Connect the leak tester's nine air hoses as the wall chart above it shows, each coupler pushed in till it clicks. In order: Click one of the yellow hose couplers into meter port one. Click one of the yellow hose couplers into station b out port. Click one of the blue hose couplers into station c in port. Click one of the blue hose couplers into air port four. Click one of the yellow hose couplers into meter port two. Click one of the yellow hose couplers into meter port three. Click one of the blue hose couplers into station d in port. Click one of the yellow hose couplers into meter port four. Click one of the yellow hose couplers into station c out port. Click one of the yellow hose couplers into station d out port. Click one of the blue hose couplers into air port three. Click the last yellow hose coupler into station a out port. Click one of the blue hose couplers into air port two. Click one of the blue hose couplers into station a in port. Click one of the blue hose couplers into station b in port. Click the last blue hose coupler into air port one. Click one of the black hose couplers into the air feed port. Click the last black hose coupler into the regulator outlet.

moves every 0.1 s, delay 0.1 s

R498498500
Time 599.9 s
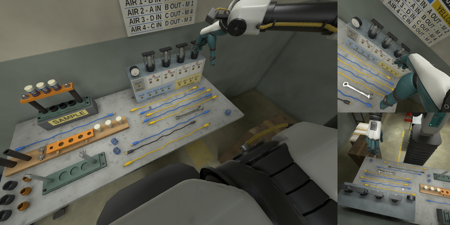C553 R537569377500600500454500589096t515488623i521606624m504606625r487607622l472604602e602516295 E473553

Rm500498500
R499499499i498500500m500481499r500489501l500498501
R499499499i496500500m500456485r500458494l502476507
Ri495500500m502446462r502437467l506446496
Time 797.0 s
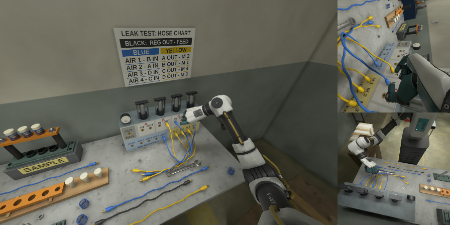C534 R526611388476579557408500461019t517524607i517570608m506544574r490541566l479539560e581604306 E478533

B485552500
B487546500
B490539500
B492529500
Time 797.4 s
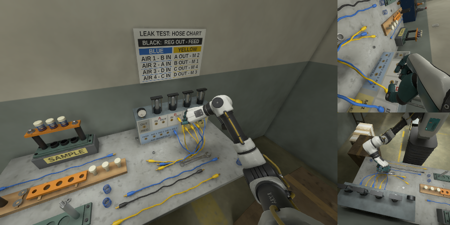C534 R528611389476579557408500461019t517524607i517570608m506544574r490541566l479539560e582604306 E478533

B495518500
hold
hold
hold
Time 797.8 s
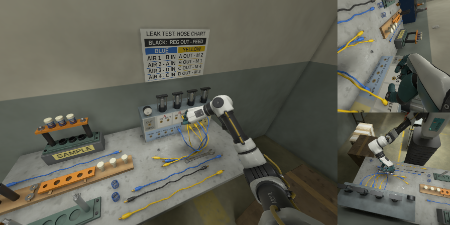C534 R528611389476579557408500462019t517524607i517570608m506544574r490541566l479539560e581604305 E478533

hold
hold
hold
hold
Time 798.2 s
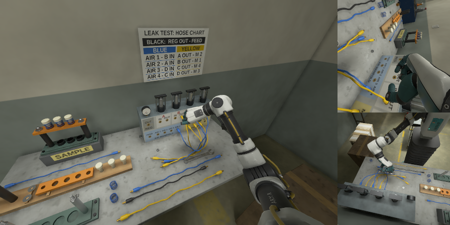C534 R527611388476579557408500461019t517524607i517570608m506544574r490541566l479539560e579604304 E478533

hold
hold
hold
hold
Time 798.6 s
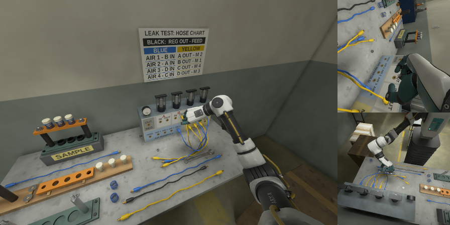C534 R527611388476579557408500461019t517524607i517570608m506544574r490541566l479539560e579604304 E478533

R501500495499503498500
R503503491497508497500
R507508486494514494500
R510512481491519493500
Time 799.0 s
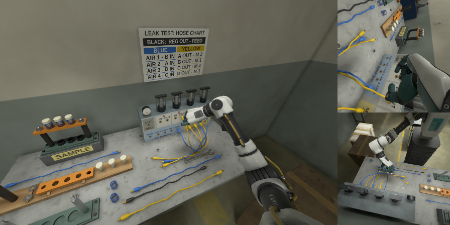C534 R529613386483581556405502468019t517524607i517570608m506544574r490541566l479539560e580605302 E478533

R513515477491523492500
R515516474491526492500
R516516473493527492500
R516515472495528493500
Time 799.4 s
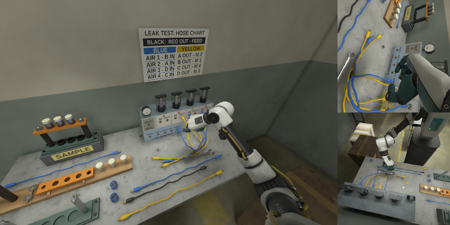C534 R536620377509588546401510500019t517524607i517570608m506544574r490541566l479539560e585608295 E478533

R517516471497528494500
R518517469498529495500
R518518468501529496500
R518518468503530497500
